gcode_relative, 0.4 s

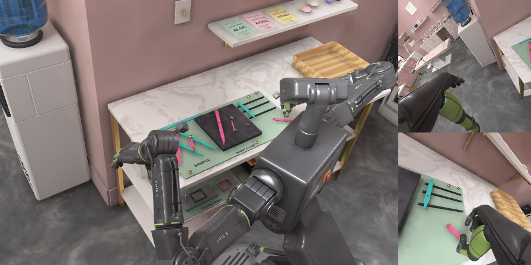R 288 -485 66, 1 0 -100, 69 -73 1, 11, tips 17 28 106, 18 66 107, 7 43 74, -10 40 67, -21 39 59. L 343 373 357, 0 0 -100, -100 0 0, 96, tips 15 12 123, 21 -106 124, 4 -106 125, -13 -107 122, -28 -104 102. Base. Camera -244 932 1289, 41 -60 -69, -78 -62 7

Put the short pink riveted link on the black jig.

T1 G91 G1 X-5.0 Y-7.4 Z-38.0 A0.0 B-0.1 C-11.1 S11.2
T2 G91 G1 X0.4 Y-0.2 Z0.0
